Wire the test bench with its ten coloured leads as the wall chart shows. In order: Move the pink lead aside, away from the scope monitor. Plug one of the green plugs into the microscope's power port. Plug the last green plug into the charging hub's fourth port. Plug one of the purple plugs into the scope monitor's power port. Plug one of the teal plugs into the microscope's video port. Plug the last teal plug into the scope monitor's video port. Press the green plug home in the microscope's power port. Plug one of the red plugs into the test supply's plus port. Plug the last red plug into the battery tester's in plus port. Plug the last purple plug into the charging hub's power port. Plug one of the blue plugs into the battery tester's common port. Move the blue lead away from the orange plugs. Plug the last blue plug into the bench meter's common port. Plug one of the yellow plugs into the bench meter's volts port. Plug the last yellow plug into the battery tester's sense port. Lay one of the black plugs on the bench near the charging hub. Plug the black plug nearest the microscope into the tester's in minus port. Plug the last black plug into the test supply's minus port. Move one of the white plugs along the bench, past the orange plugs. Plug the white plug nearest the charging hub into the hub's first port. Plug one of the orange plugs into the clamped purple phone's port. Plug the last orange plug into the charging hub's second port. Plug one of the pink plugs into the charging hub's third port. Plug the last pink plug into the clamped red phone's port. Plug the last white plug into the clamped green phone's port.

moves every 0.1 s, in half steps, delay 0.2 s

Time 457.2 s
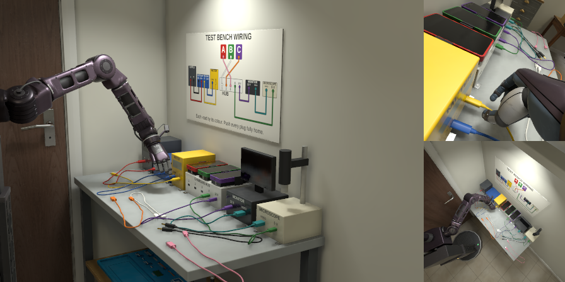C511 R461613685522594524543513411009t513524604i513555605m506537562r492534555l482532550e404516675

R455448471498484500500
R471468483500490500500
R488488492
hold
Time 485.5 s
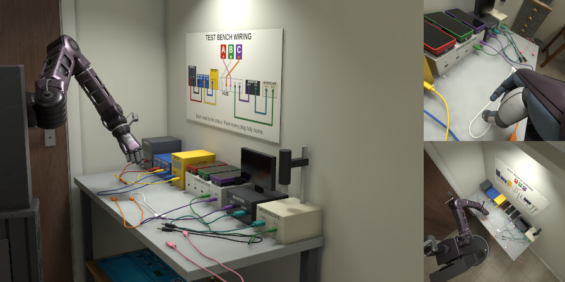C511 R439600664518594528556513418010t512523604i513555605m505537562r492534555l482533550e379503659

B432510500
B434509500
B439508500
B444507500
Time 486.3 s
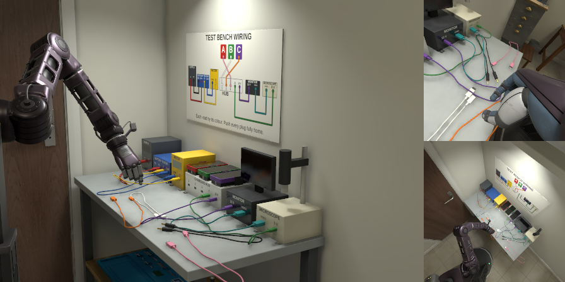C511 R446600611518594528556513418010t512523604i513555605m505537562r492534555l482533550e386503605

B484502500
hold
hold
hold
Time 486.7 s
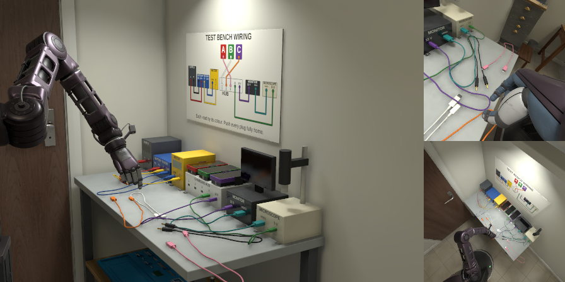C511 R447600601518594528556514418010t512523604i513555605m505537562r492534555l482533550e387503594

hold
hold
hold
hold
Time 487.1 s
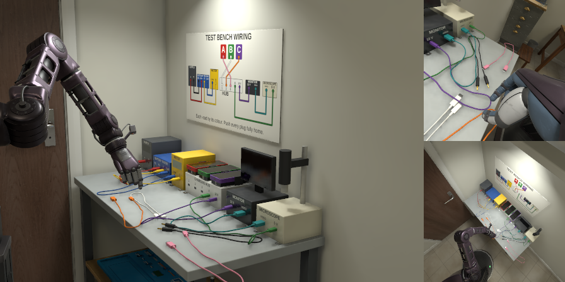C511 R447600602518594528556513418010t512523604i513555605m505537562r492534555l482533550e387503594

hold
R500498500500498500500
R510494500500492500500
R525486504498480498500
R544478507491464497500
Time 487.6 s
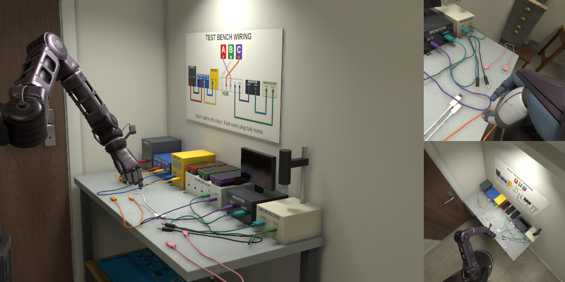C511 R447600602518594528556513418010t512523604i513555605m505537562r492534555l482533550e388503594

R562470510487448496500
R576462507483432495500
R583458498477420494500
R587454487468412493500
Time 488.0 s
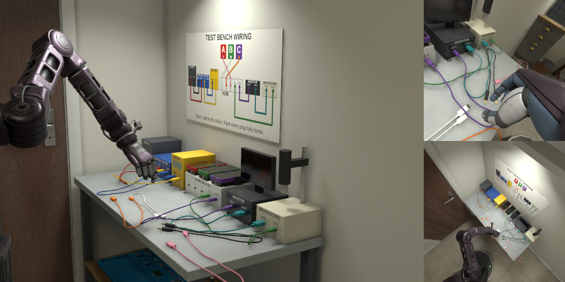C511 R458596604512596526578507438010t512523604i513555605m505537562r492534555l482533550e392501593

R587454475460404491500
R583458462454398490500e556488482
R578466446450392490500e567488477
R576490436461396498500e596494470
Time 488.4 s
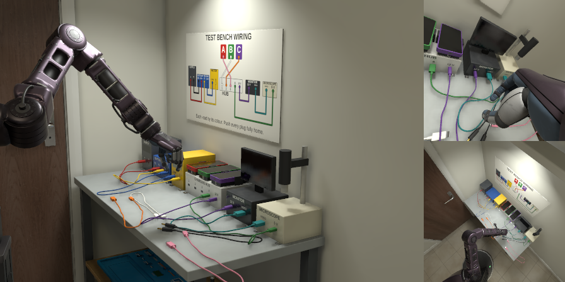C511 R476587601505600506600495498010t512523604i513555605m505537562r492534555l482533550e402497590

R564524434482412511500e621508461
R543548442500426524500e631518447
R511554460514432532500e626520432
R482550475520434535500e615520422
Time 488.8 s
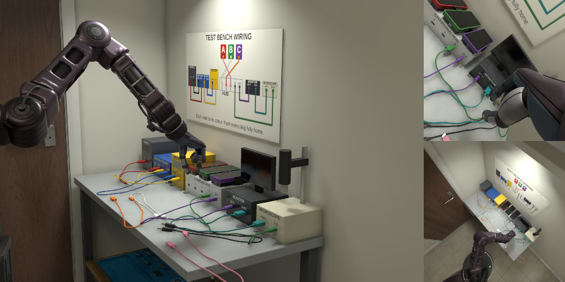C511 R489586590507599488582501558010t512523604i513555605m505537562r492534555l482533550e421496584

R461544484524438534500e597526423
R453540488525446530500e580534434
R453534488523456527500e564536447
R460524491518466521500e546530462
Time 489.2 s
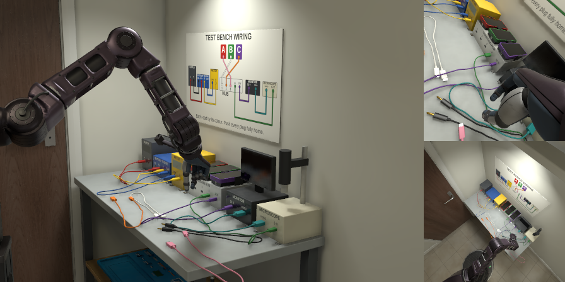C511 R486598584483599500540507591010t512523604i513555605m505537562r492534555l482533550e445500569

R472516492511478514500e530522475
R485506496505490507500e514514489
hold
hold
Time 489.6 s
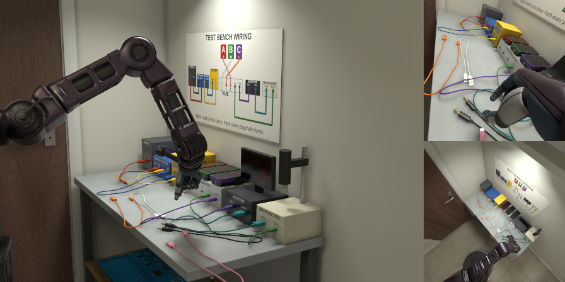C511 R479602582471595505519501598010t512523604i513555605m505537562r492534555l482533550e455505561

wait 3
R498500502
R496500503
hold
hold
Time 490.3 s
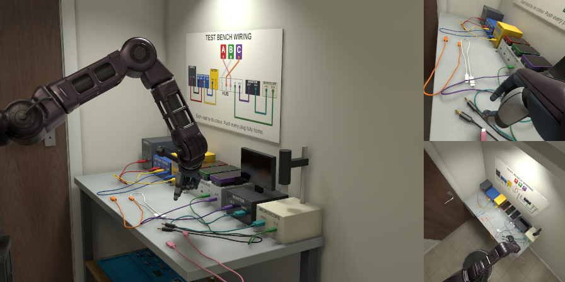C511 R479603582469595506519500598010t512523604i513555605m505537562r492534555l482533550e455506561

R498504500i500501500
R498526500e510526511
R498552502e516550522
R498568502e519562519
